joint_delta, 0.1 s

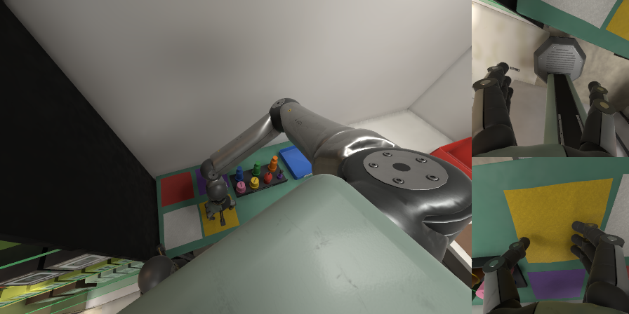R joints 66 29 -112 106 -62 -30 91, 352 -124 33, 1 0 -100, 29 96 0, 69, tips 0 -44 145, 23 43 147, 0 43 147, -23 43 147. L joints -3 36 -70 134 46 -102 117, 212 105 102, 0 0 -100, -1 -100 0, 126, tips 0 75 145, 23 -73 147, 0 -73 147, -23 -73 147. Torso joints 869. Base. Camera 108 -46 806, 48 -32 -82, -55 -83 0

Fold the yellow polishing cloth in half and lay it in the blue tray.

R509503494509501503461483t500511500i500491500m500491500r500491500 L499493507497510496429490t500491500i500509500m500509500r500509500
